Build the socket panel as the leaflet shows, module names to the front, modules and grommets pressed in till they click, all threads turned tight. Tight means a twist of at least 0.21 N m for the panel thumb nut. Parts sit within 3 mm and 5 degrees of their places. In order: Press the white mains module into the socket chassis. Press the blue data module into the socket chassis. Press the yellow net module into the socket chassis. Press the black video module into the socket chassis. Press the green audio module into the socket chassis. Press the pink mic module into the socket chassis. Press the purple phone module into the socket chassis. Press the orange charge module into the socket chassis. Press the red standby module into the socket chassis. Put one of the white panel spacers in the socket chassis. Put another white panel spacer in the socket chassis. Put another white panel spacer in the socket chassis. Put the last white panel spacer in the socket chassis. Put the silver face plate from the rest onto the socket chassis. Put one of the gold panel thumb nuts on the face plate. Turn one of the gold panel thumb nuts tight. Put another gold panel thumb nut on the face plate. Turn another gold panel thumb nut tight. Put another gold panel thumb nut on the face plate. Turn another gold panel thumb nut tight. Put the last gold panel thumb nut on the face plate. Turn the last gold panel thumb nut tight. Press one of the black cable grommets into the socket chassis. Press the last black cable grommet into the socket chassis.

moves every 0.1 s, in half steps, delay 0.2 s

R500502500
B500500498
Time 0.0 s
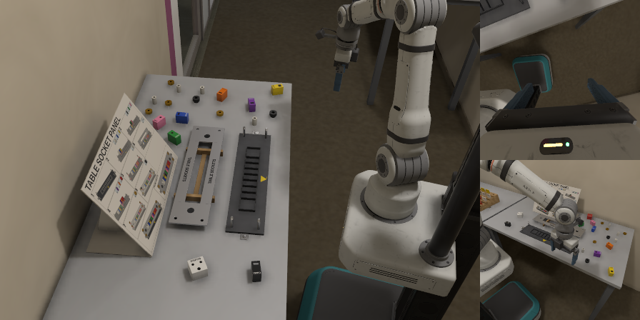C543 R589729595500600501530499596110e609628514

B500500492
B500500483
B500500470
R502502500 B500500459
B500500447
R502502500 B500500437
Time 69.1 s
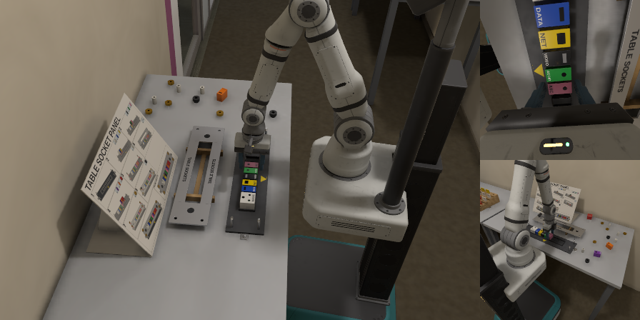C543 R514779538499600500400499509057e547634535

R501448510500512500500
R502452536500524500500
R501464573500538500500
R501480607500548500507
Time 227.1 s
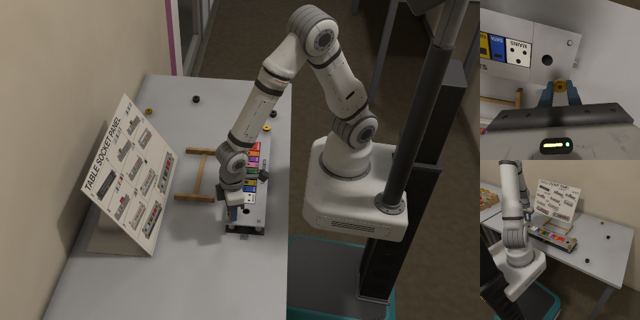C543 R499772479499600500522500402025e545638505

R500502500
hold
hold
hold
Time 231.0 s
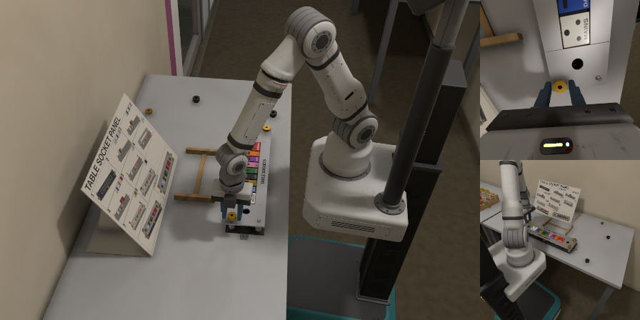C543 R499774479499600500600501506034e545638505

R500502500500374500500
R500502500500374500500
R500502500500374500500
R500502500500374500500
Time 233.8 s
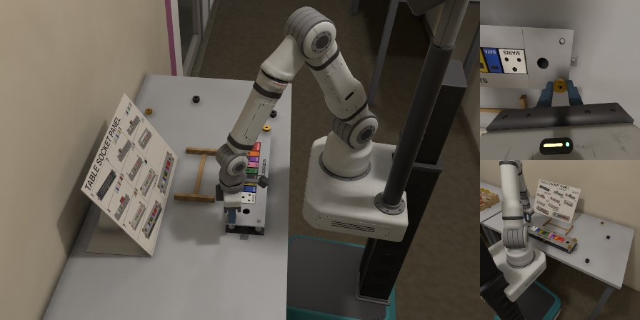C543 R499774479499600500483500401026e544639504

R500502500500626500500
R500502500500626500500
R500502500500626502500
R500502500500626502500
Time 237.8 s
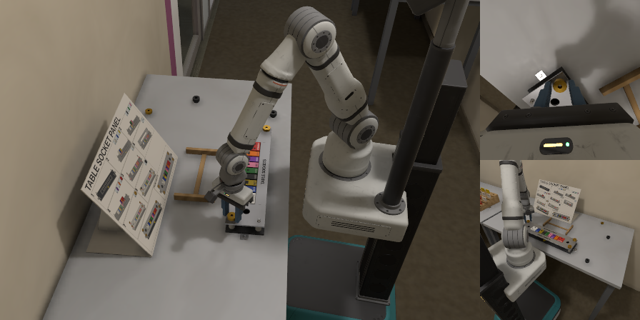C543 R499774479499600499408500539034e544639505

R500502500500374500500
R500502500500374500500
R500502500500374500500
R500502500500374500500
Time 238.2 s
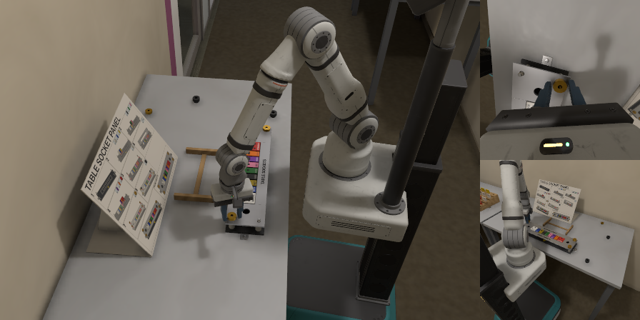C543 R499774479499600500412499453034e544639504

R500502500500382500500
R500502500500424500500
R500502500500470500500
hold
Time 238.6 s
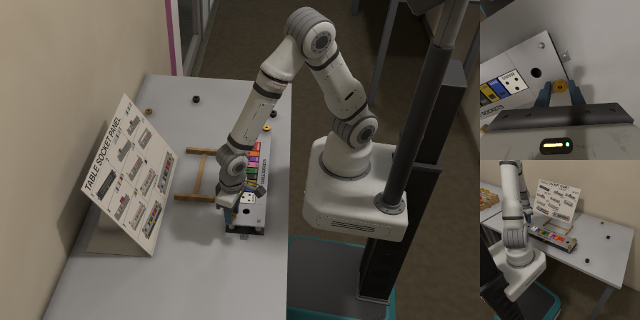C543 R499774479499600500477500403034e544639504

hold
hold
R500502500500500500487
hold
hold
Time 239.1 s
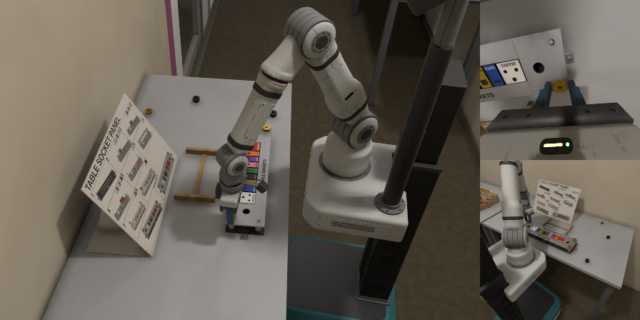C543 R499774479499600500482500402034e544639504

hold
hold
hold
R500502500500526500500
R500502500500574500500
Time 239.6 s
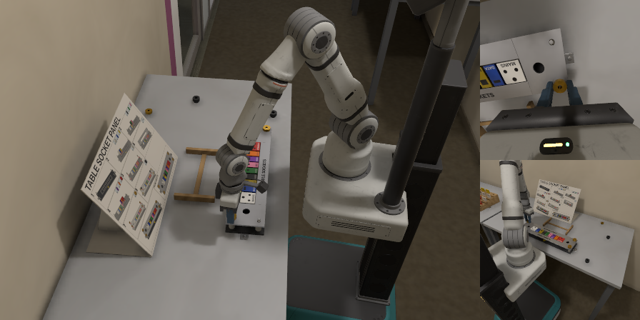C543 R499774479499600500482500402027e544639504

R500502500500612500500
R500502500500624500500
R500502500500626500500
R500502500500626500500
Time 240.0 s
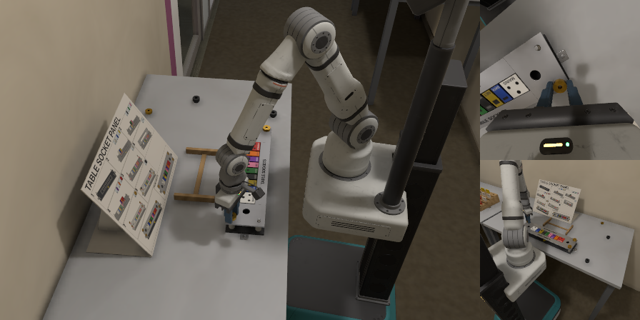C543 R499774479499600500433499426027e544639504

R500502500500626500500
R500502500500626500500
R500502500500626500500
R500502500500626500500
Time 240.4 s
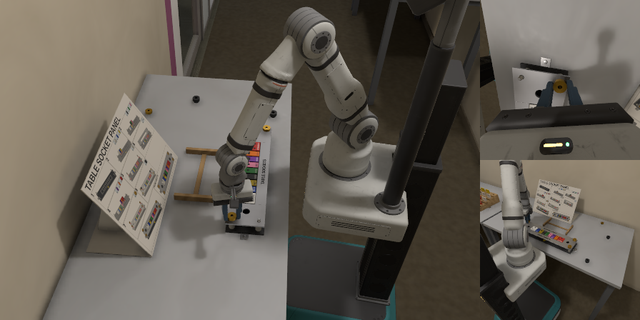C543 R499774479500600500400500505027e544639504

R500502500500626500500
R500502500500626500500
R500502500500626500500
R500502500500626500500
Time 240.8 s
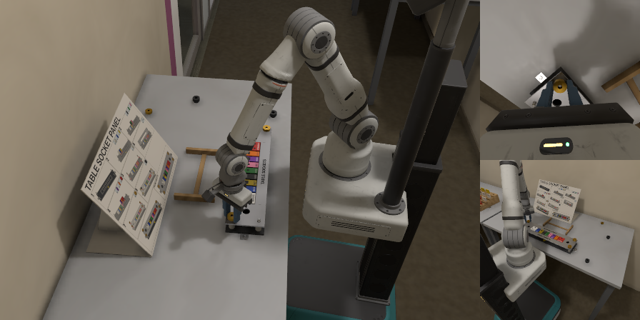C543 R499774479500600499441500581027e544639504

R500502500500626500500
R500502500500626500500
R500502500500626500500
R500502500500626500500
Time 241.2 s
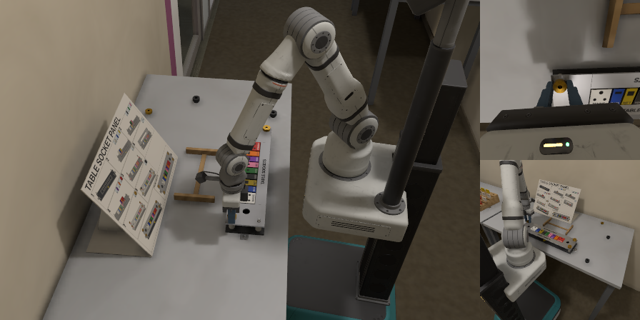C543 R499774479499600499526501597027e544639504

R500502500500626500500
R500502500500626500500
R500502500500626500500
R500502500500626500500
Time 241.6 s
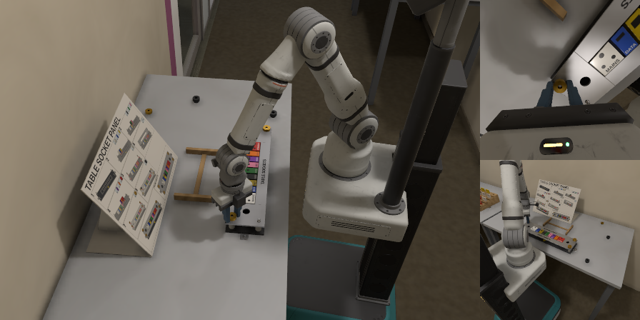C543 R499774479499600499591501540027e544639504

R500502500500628500500
R500502500500628500500
R500502500500572500510
R500502500500478500507
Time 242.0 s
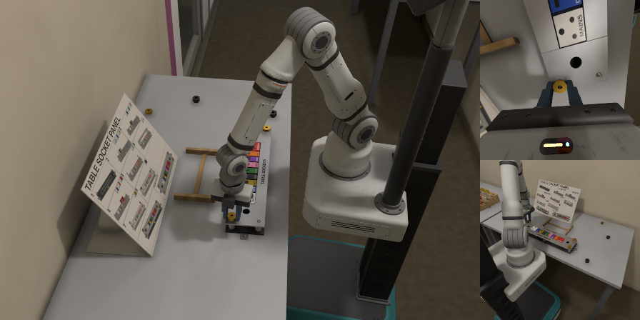C543 R499774479499600499589501454027e544639504

R500502500500404500500
R500502500500378500500
R500502500500374500500
R500502500500374500500
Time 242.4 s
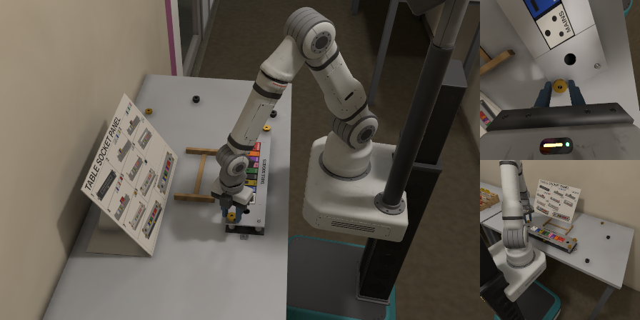C543 R499774479499600499596501473034e544639504

R500502502500374500500
R500502502500374500500
R500502500500374500500
R500502500500374500500
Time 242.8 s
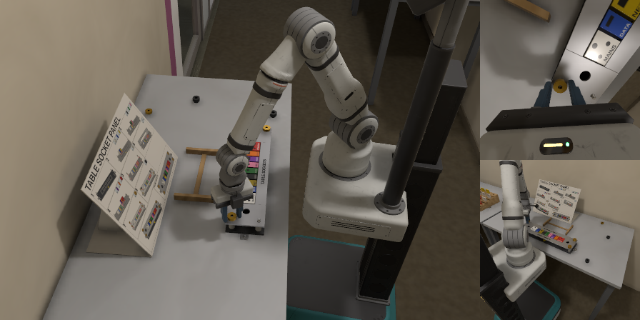C543 R499774479499600499581501558034e544639505

R500502500500374500500
R500502500500374500500
R500502500502374500500
R500502500502374500500
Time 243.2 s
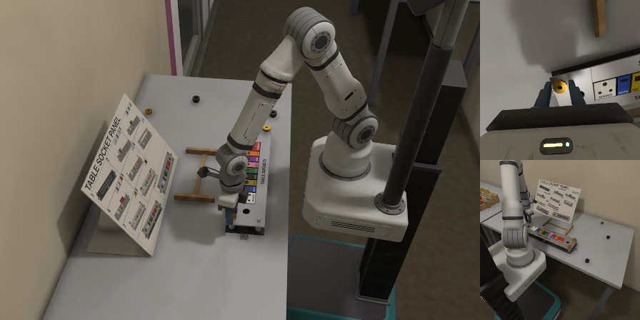C543 R499774479499600499506501600034e544639505

R502502500500374500500
R500502500500374500500
R500502500500374500500
R500502500500374500500
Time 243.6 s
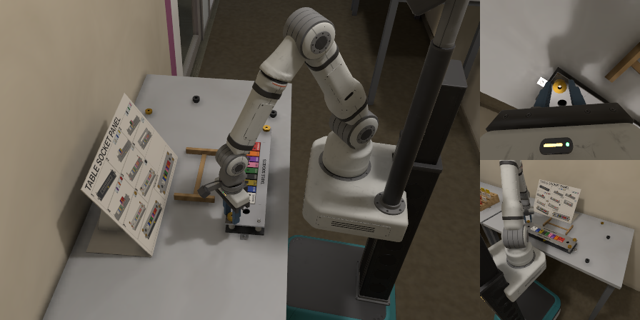C543 R499775479499600499426500567034e544639504

R500502500500374500500
R500502500500374500500
R500502500500374500500
R500502500500374500500
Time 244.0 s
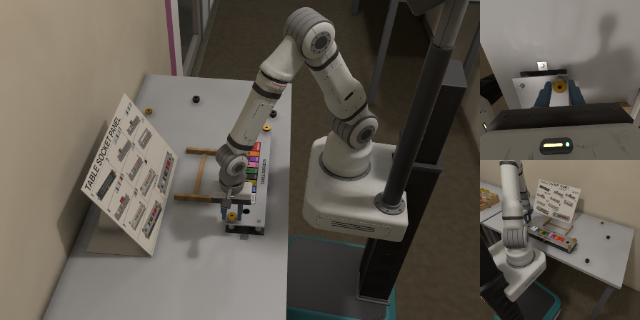C543 R499774479499600500401499484034e544639504

R500500500500374500500
R500500500500374500500
R500502500500400500500
R500502500500448500500
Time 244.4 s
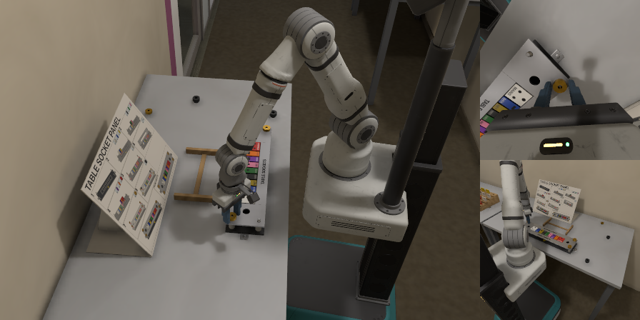C543 R499774479500600500450500413034e544639504

hold
R500502500
hold
hold
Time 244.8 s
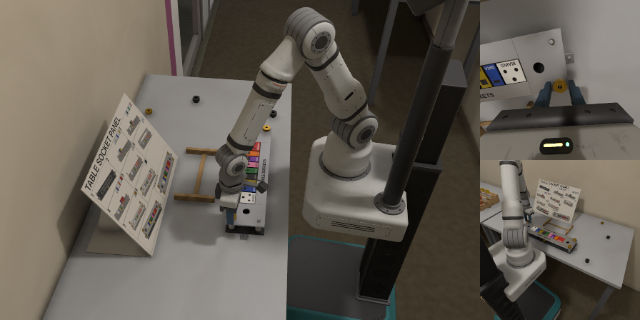C543 R499774479499600500482500402034e544639504

hold
hold
hold
R502502500
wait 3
R500502502500500500488
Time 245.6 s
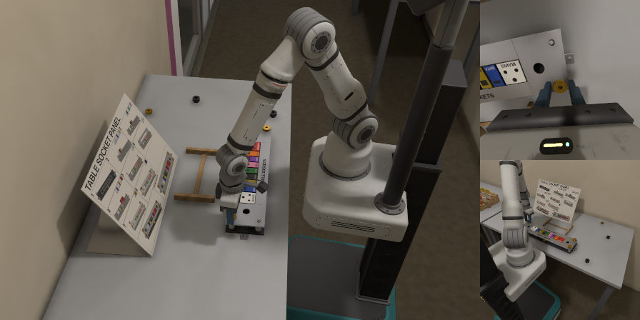C543 R499774479499600500482500402034e544639504

hold
R500502500
hold
hold
hold
